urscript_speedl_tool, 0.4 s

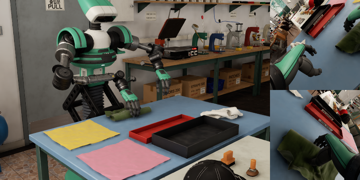R -18 536 1682, 1 100 1, 65 0 -76, 61, tips 15 8 125, 21 84 125, 4 84 125, -13 84 122, -28 88 109. L 156 455 1835, 0 100 -2, -44 1 90, 60, tips 15 -9 124, 24 -84 125, 6 -84 125, -10 -40 66, -21 -39 59. Base. Camera 555, 0 23 97, 100 1 0

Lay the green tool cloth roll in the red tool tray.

speedl(in_tool([0.000, 0.000, 0.000, 0.00, 0.00, 0.00]), a=5) # right
rq_move(118) # right
set_thumb([0.000, 0.012, 0.000]) # right
set_index([-0.001, -0.006, 0.000]) # right
set_middle([0.001, -0.005, 0.000]) # right
set_ring([0.000, -0.003, 0.001]) # right
set_little([0.000, -0.014, 0.001]) # right
speedl(in_tool([0.000, 0.000, 0.000, 0.00, 0.00, 0.00]), a=5) # left
rq_move(94) # left
set_thumb([0.000, 0.000, 0.000]) # left
set_index([0.000, 0.000, 0.000]) # left
set_middle([0.000, 0.000, 0.000]) # left
set_ring([0.000, 0.000, 0.000]) # left
set_little([0.000, 0.000, 0.000]) # left
set_base([0.000, 0.000, 0.000])
